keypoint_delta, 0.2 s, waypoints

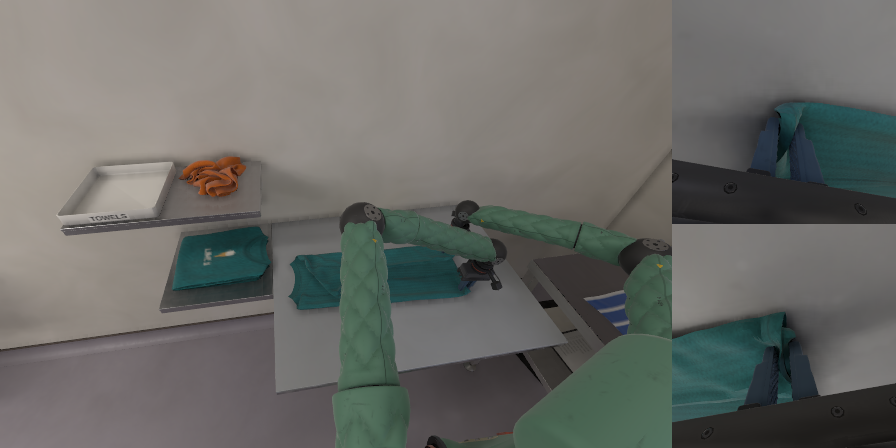R 478 949 890, -14 99 -2, 98 15 12, 13. L 495 948 700, -14 99 5, -98 -13 -12, 13. Base. Camera 966, 1 67 74, 100 -2 0

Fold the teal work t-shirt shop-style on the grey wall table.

R499500499506501501496499500 L501501499503500503493499502 B500500500
